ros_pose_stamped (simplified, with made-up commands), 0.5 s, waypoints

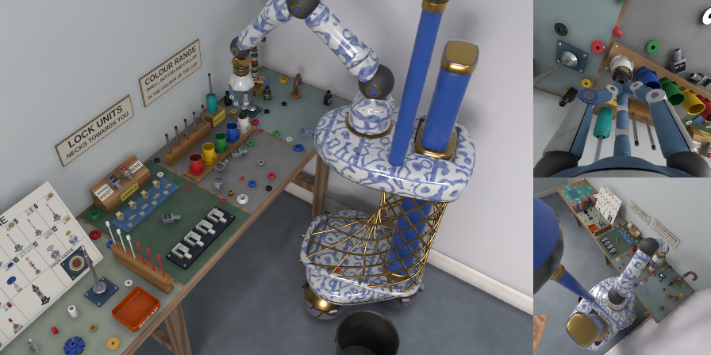R 542 -43 131, 1 0 -100, 31 95 1, 0, tips 0 -7 147, 7 4 147, -6 4 148. Base. Camera -87 1408 1376, 24 -65 -72, -94 -34 0
pose: {position: {x: 0.5418, y: -0.0428, z: 0.1313}, orientation: {x: 0.159, y: 0.987, z: 0.002, w: 0.005}}
gripper: {position: 0.0000}
thumb: {thumb_x: 0.0000, thumb_y: -0.0068, thumb_z: 0.1472}
index: {index_x: 0.0067, index_y: 0.0043, index_z: 0.1473}
middle: {middle_x: -0.0062, middle_y: 0.0040, middle_z: 0.1478}
base: {forward: 0.0000, left: 0.0000, turn_left: 0.000}

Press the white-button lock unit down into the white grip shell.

pose: {position: {x: 0.5411, y: -0.0429, z: 0.1153}, orientation: {x: 0.159, y: 0.987, z: 0.002, w: 0.005}}
thumb: {thumb_x: 0.0000, thumb_y: -0.0014, thumb_z: 0.1446}
index: {index_x: 0.0005, index_y: 0.0007, index_z: 0.1439}
middle: {middle_x: 0.0007, middle_y: -0.0001, middle_z: 0.1438}
base: {forward: 0.0003, left: -0.0001, turn_left: 0.000}
